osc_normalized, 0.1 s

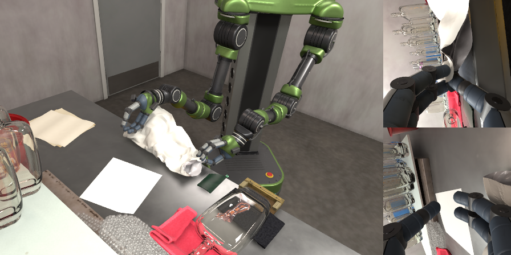R 499 -668 845, 63 -60 -50, -36 34 -87, 17, tips 0 -17 145, 12 17 147, -12 16 147. L 616 -405 794, 42 -91 -6, 17 14 -98, 0, tips 0 9 145, 12 -4 146, -12 -2 147. Camera 1350 -570 1403, -83 13 -55, 11 99 7

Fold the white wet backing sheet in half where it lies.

[0.000, 0.006, -0.028, -0.003, -0.009, 0.000, 0.73, 0.000, 0.000, 0.000, 0.000, 0.000, 0.000, 0.000, 0.000, 0.000, 0.000, 0.000, 0.000, 0.000, 0.000, 0.000, 1.00, 0.000, 0.000, 0.000, 0.000, 0.000, 0.000, 0.000, 0.000, 0.000]
